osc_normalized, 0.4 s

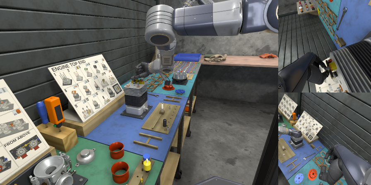R 458 -441 466, -6 17 -98, 94 34 0, 12, tips 17 28 106, 18 66 108, 7 44 74, -10 41 66, -21 39 59. L 631 -56 198, 85 31 -42, -35 94 0, 0, tips 17 -38 123, 16 -59 126, 7 -45 63, -10 -41 57, -21 -41 51. Base. Camera 232 735 457, 39 -84 -37, -91 -41 -4

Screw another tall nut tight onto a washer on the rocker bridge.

[0.000, 0.000, 0.000, 0.000, 0.000, 0.000, 0.74, 0.000, 0.000, 0.000, 0.000, 0.000, 0.000, 0.000, 0.000, 0.000, 0.000, 0.000, 0.000, 0.000, 0.000, 0.000, -0.012, 0.001, 0.000, -0.002, 0.003, -0.450, 1.00, -0.003, 0.012, 0.008, 0.004, 0.004, -0.009, 0.000, 0.000, 0.000, 0.001, -0.011, -0.006, 0.000, 0.000, 0.000, 0.000, 0.000, 0.000]
